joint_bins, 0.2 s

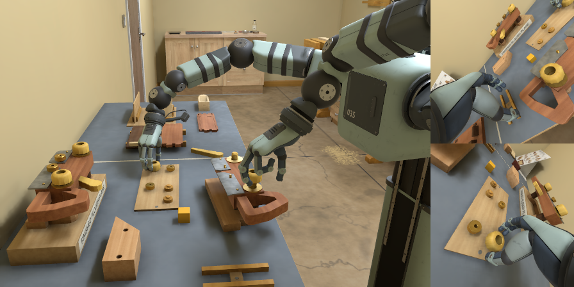R joints 103 39 48 59 24 -42 -105, 615 -284 889, 0 -1 -100, 50 87 0, 51, tips 13 8 104, 20 71 105, 5 71 105, -9 34 55. L joints 140 32 60 137 65 8 8, 424 129 1021, -1 0 -100, -100 3 1, 52, tips 13 -7 105, 20 -72 106, 5 -71 105, -9 -34 55. Torso joints 725. Base. Camera 675 746 1357, -22 -90 -37, -97 24 0

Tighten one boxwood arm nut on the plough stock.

126 128 128 128 126 129 128 105 128 134 128 128 122 128 128 123 128 128 128 128 135 68 135 111 139 102 208 164 128 128 128 128 128 128 128 128 128 128 128 128 129 128 128 128
